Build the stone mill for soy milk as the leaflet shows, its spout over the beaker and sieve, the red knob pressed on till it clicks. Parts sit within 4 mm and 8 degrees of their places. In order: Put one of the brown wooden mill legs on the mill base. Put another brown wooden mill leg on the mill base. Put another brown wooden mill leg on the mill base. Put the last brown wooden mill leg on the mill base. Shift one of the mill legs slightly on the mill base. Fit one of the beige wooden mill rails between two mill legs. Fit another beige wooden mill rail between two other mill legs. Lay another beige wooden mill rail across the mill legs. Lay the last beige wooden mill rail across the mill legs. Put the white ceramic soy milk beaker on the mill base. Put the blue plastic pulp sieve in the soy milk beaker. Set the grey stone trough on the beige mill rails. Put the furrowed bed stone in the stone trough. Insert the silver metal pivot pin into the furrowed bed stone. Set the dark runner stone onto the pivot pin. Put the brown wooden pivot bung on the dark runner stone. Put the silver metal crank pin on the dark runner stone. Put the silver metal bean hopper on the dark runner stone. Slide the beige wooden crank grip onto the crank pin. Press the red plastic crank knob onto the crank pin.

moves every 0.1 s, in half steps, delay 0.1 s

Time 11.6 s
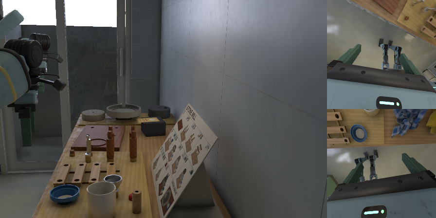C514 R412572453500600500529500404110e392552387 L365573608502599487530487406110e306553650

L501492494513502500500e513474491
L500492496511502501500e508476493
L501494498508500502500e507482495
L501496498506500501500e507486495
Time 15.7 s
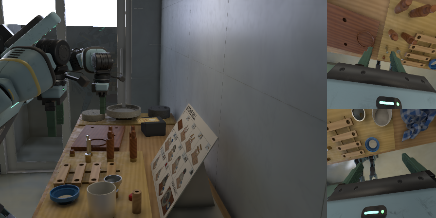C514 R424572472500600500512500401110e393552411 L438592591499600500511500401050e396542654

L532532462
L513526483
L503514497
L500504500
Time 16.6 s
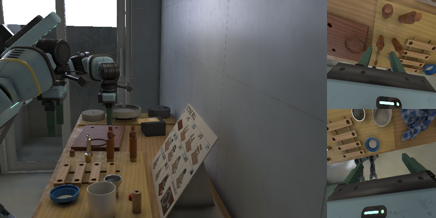C514 R424572472500600500512500401110e393552411 L446600582500600500511500401050e403545645

L501544502
L500548500
L500550500
L500550500e504518501
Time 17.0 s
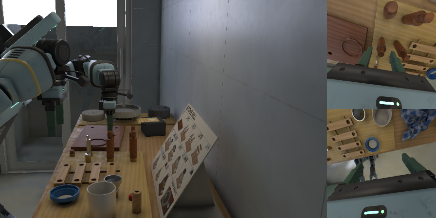C514 R424572472500600500512500401110e393552411 L446609583500600500511500401050e404550646

L500548500
L500538500
L498528499
L500512500
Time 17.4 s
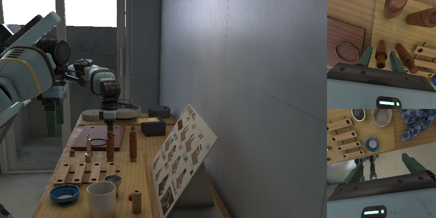C514 R424572472500600500512500401110e393552411 L446619583500600500511500401050e404554646

hold
hold
L500500500498500499460
L500500500498500499460
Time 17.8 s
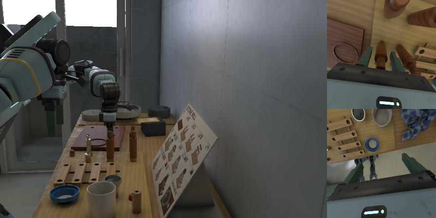C514 R424572472500600500512500401110e393552411 L446620583500600500511500401050e405555646

L500500500500500500460
L500500500500500500470
hold
hold
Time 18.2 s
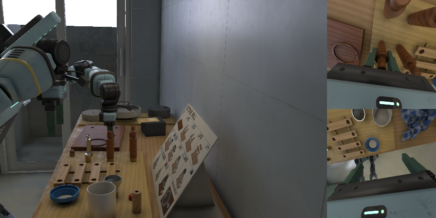C514 R424572472500600500512500401110e393552411 L446620583500600500511500401029e404555647

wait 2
L500486500
L500472500
L500460500
L499458504
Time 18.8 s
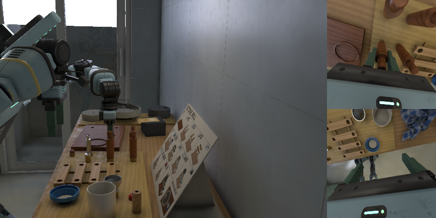C514 R424572472500600500512500401110e393552411 L446617583500600499511499401029e404554647

L492464519502498501500
L484478539e476484530
L472490565500496500500e459488554
L464496585500492500500
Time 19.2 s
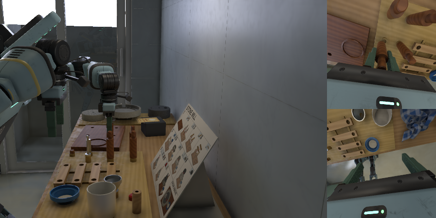C514 R424572472500600500512500401110e393552411 L444610587500600500512500401029e401551650

L458500596500490500500
L457500600502492501500
L457500600501492502500
L458500598499492502500e418510563
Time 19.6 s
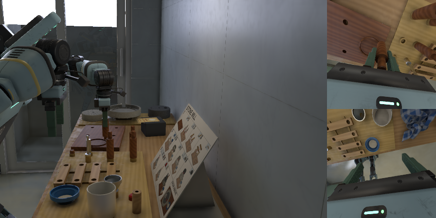C514 R424572472500600500512500401110e393552411 L436610607501600500518500402029e387552666

L457500600500492500500
L459500600502492501500
L460502599502492501500
L458500598502492501500
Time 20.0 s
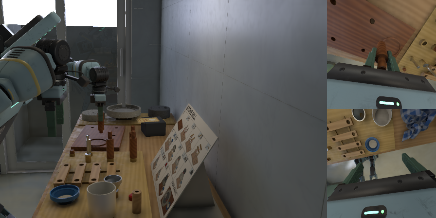C514 R424572472500600500512500401110e393552411 L426610629500600500524500403029e369555679

L457500600502490501500
L459500600502490501500
L459500600500492500500
L460500599500492500500
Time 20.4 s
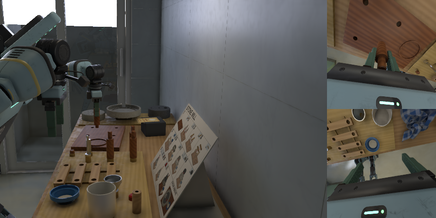C514 R424572472500600500512500401110e393552411 L417610650500600501531501405029e350561686

L463502587502492501500
L470504570502494501500
L482512545502496501500
L492518520
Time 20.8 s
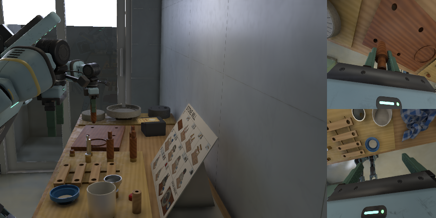C514 R424572472500600500512500401110e393552411 L409611669500600501536501407029e335566688

L498512506
L500504500
L500500500
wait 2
L500502500
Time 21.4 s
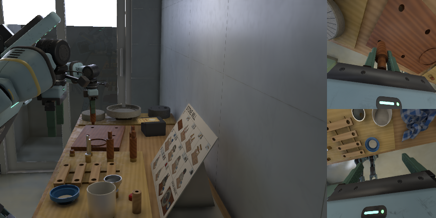C514 R424572472500600500512500401110e393552411 L407613672500600502536501407029e333567688

L498506501498500499500
L497510503
L497510503498500499500
L497510503
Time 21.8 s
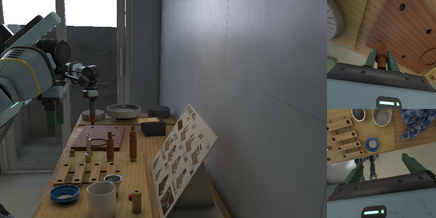C514 R424572472500600500512500401110e393552411 L407615672500600501536500407029e333567688

L497508503498500499500
L497508503
L497510503498500501500
L498510501
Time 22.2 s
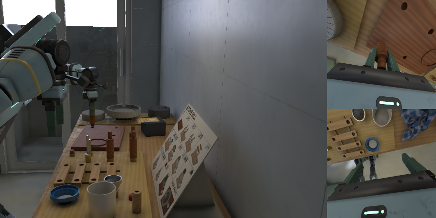C514 R424572472500600500512500401110e393552411 L406617673500600499536499407029e331567688

L498510499
L500510500
L500510500
L500512500
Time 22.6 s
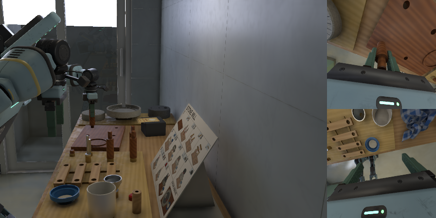C514 R424572472500600500512500401110e393552411 L406619673500600499536499407029e331568688

L501512498
L501512498
L501510498
L501510498498500499500
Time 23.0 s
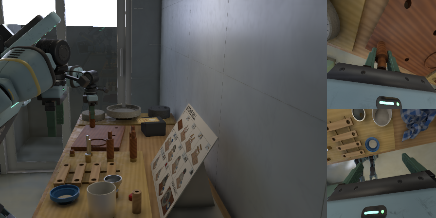C514 R424572472500600500512500401110e393552411 L406622673500600499536499407029e331568688

L501508498
hold
hold
L500500500500500500500
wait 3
L500500500500500500521
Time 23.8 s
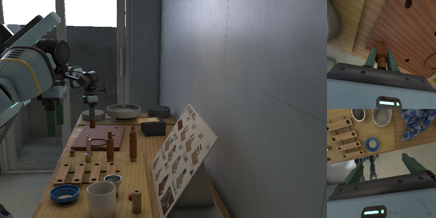C514 R424572472500600500512500401110e393552411 L406622673500600500536499407029e331568688

hold
hold
hold
hold
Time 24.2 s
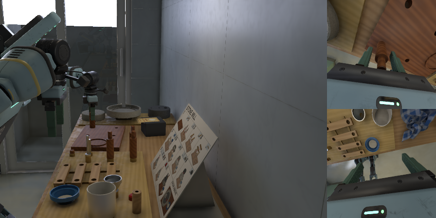C514 R424572472500600500512500401110e393552411 L406622673500600500536500407050e331568688

L501492498498500499500
L499480498
L498456499
L500432500
L503424497
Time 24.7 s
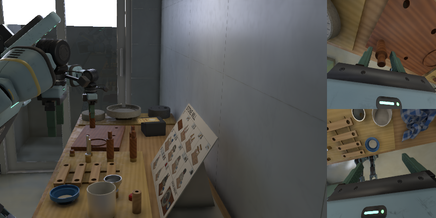C514 R424572472500600500512500401110e393552411 L406618673501600499536498407050e331568688

L506430494
L515448479
L526464462502502501500
L541478441502506501500
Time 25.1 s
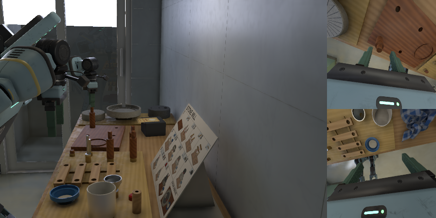C514 R424572472500600500512500401110e393552411 L407603671501600498536498407050e334565688

L552486424500508500500
L560492414500508500500e584472484
L562496412500508500500e588470479
L562496412500506500500e588470472
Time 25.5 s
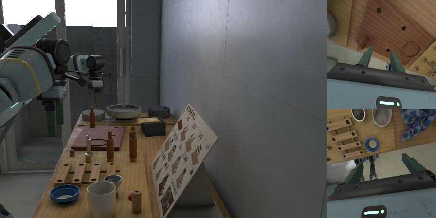C514 R424572472500600500512500401110e393552411 L418599656500600499531499405050e350561686

L560498414500506500500
L560496414500508500500
L560496412498508499500
L562496412498508499500
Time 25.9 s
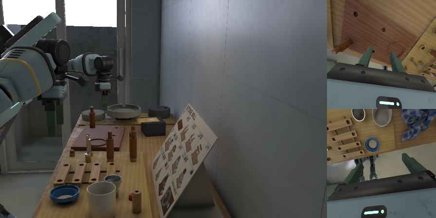C514 R424572472500600500512500401110e393552411 L432598637500600500526500404050e369555679

L562496412500508500500
L560496412500508500500e578480436
L560494412501506498500
L562494412501506498500
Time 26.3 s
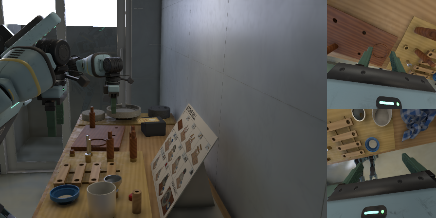C514 R424572472500600500512500401110e393552411 L445598618499600499521499402050e387552666

L562498412501508498500
L561496414501508498500
L561496414498508499500e554494412
L555498423498508499500e544492415
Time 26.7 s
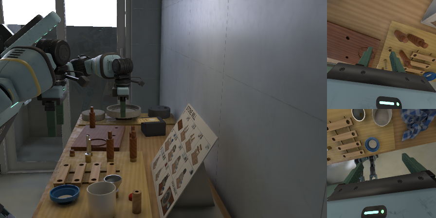C514 R424572472500600500512500401110e393552411 L459597599500600500516500401050e402550649

L544500436501506498500
L529506459
L515516479
L506514493
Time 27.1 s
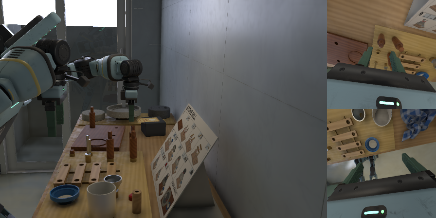C514 R424572472500600500512500401110e393552411 L468597585499600500511500401050e410550633

hold
hold
L500508508
L500518515
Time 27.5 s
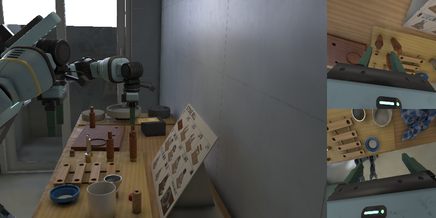C514 R424572472500600500512500401110e393552411 L469599584500600500511500401050e410551632

L500532513
L500544506
L499552502
L500552500
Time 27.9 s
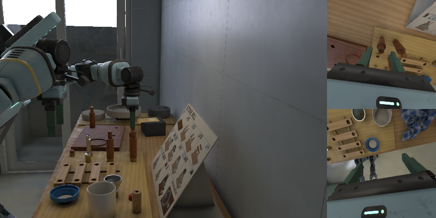C514 R424572472500600500512500401110e393552411 L469605586500600500512500401050e410554635

L501552498
L501552498e502520501
L500544500
L500528500
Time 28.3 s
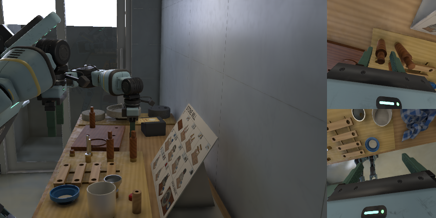C514 R424572472500600500512500401110e393552411 L469617586500600500512500401050e411560635

L500516500
hold
hold
L500498500500502500460
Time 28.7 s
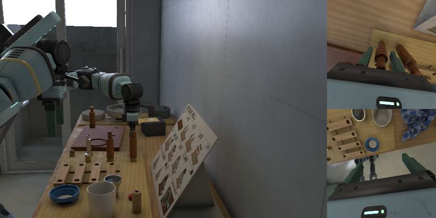C514 R424572472500600500512500401110e393552411 L469621586500600500512500401050e411562635

L500498500500502500460
L500500500500500500460
L500500500500498500470
hold
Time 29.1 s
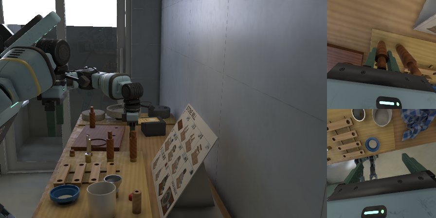C514 R424572472500600500512500401110e393552411 L469621586500600500511500401029e411562635

hold
L500488500
L500474500
L500458500
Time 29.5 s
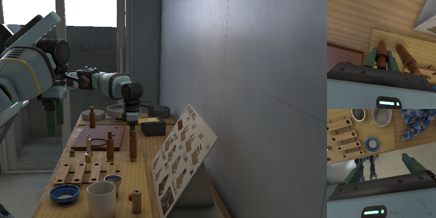C514 R424572472500600500512500401110e393552411 L469620586500600500512500401029e411561635

L499454504
L494462519
L487478538500498500500e483482535
L478492565500494500500
